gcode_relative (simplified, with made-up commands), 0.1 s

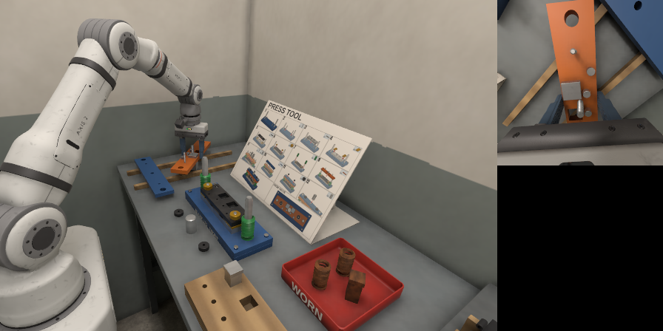R 529 399 53, -1 0 -100, -76 66 0, 58. Base. Camera 187 -529 490, 48 76 -44, 85 -52 4

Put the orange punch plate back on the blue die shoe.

G91 G1 X4.2 Y-5.7 Z19.6 A0.2 B0.0 C1.6 S47.9
